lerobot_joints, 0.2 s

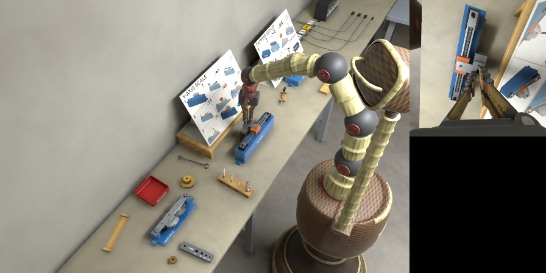R joints 13 4 29 95 0 52 64, 550 -115 141, 1 0 -100, 97 24 1, 7. Torso joints 166. Base. Camera 13 1050 1472, 38 -54 -75, -86 -51 -7
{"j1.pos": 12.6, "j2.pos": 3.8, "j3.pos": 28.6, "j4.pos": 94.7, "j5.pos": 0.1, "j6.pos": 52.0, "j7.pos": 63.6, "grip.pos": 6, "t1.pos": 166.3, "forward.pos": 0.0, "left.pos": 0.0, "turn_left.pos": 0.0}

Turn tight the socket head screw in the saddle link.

{"j1.pos": 12.5, "j2.pos": 3.4, "j3.pos": 28.7, "j4.pos": 95.2, "j5.pos": -0.1, "j6.pos": 51.9, "j7.pos": 95.3, "grip.pos": 0, "t1.pos": 166.3, "forward.pos": 0.0, "left.pos": 0.1, "turn_left.pos": 0.0}
